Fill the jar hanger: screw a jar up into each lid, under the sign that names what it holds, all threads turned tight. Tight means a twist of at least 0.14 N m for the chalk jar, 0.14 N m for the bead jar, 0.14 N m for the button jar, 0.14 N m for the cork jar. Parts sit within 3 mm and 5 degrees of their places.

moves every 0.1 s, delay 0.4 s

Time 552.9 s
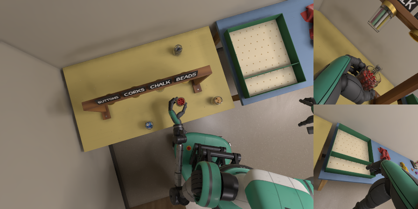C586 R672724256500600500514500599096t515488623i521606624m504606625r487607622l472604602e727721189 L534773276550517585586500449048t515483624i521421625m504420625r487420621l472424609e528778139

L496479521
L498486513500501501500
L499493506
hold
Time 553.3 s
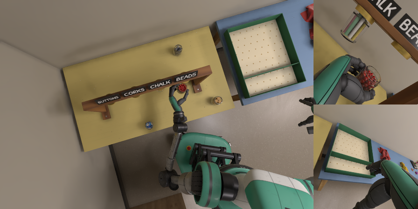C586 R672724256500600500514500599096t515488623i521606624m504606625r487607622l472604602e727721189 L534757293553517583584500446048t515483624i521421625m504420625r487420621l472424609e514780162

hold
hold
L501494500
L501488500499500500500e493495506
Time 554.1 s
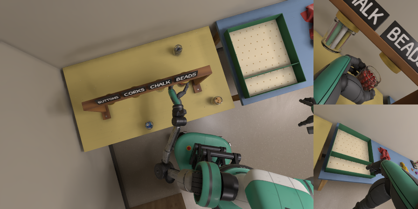C586 R672724256500600500514500599096t515488623i521606624m504606625r487607622l472604602e727721189 L533749300555518582583500445048t515483624i521421625m504420625r487420621l472424609e509778172

L500486500e495495508
L500487500
L500491500
L500493500500499500500
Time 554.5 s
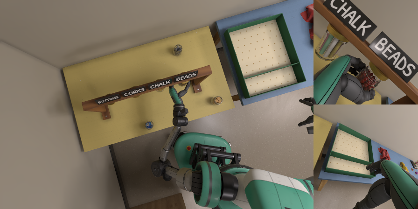C586 R672724256500600500514500599096t515488623i521606624m504606625r487607622l472604602e727721189 L534742300554520582583500445048t515483624i521421625m504420625r487420621l472424609e504775177

L501496499500495500500
L502497498500490501500
L502498498500483501500
L503499498500478500500e529516522
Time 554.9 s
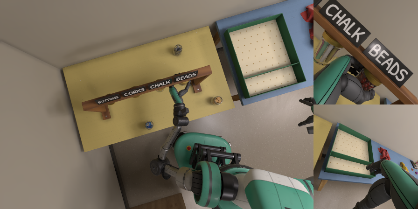C586 R672724256500600500514500599096t515488623i521606624m504606625r487607622l472604602e727721189 L534738300554520582583500445048t514483624i521421625m504420625r487420621l472424609e503774180

L504500499500475500500
L504500499500474500500
L503501499500474500500e531506530
L503501499500475501500
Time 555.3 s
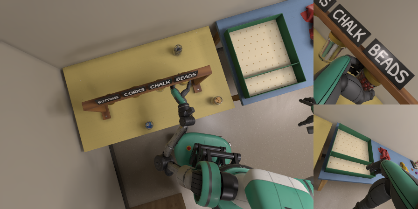C586 R672724256500600500514500599096t515488623i521606624m504606625r487607622l472604602e727721189 L534737300538520590592500461048t514483624i521421625m504420625r487420621l472424609e508778184

L503501500500475501500
L503501500500475500500
L503501500500474500500
L503501500499475500500
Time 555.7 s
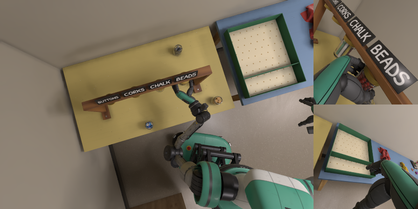C586 R672724256500600500514500599096t515488623i521606624m504606625r487607622l472604602e727721189 L533737300502520598600500498048t515483624i521421625m504420625r487420621l472424609e522782196

L503502500499481500500
L502503500500487500500
L501503499500493499500
L500504499
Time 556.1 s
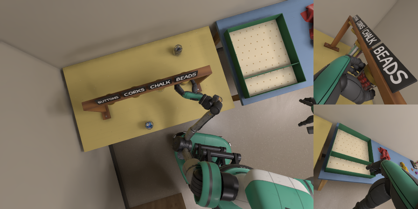C586 R672724256500600500514500599096t515488623i521606624m504606625r487607622l472604602e727721189 L533737300465519592593500536048t515484624i522421625m504420625r487420621l472424609e536781209

hold
hold
L500504499499499500500t499480496i498510499m500506499r501503500
L501504499499498500500t500493499i499504500m500502500r500501500
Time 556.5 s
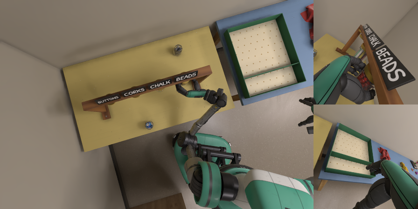C586 R672724256500600500514500599096t515488623i521606624m504606625r487607622l472604602e727721189 L533737300450519584586500551048t516484624i522421625m504420625r488420621l472424609e543779215

L501504499499498499500t500501500i500499500m500499500r500499500l500499500
Li500499500m500499500r499499500l500498500
L499503498500507499500t499502500i500499500m500498500r500498500l500497500
L497503498500516500500t499502500i500498500m500498500r500497500l500497500
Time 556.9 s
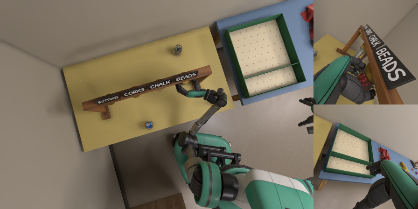C586 R672724256500600500514500599096t515488623i521606624m504606625r487607622l472604602e727721189 L533737300449519584585501552048t517484625i522421626m505420625r488420621l472424609e543778216

L496503498500525500500t499507500i500495500m500495500r500494500l500493500
L495502498501530500500t499509500i499493500m500493500r500493500l501491500
L495501498501532500500t499507500i499495500m499496500r500496500
L495501499501532500500t499503500e457501458
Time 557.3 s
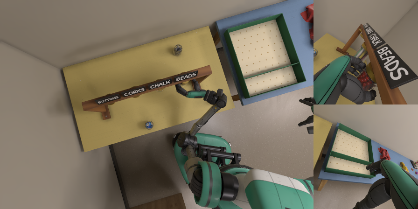C586 R672724256500600500514500599096t515488623i521606624m504606625r487607622l472604602e727721189 L534739300454520586588500547053t517486625i522418626m505417625r488418621l472421609e543779215

L496501499501532500500l500498499e454494458
L496501500501533500500e453488458
L495500500501533500500e453480461
L495499500501532500500l500501501e452472466
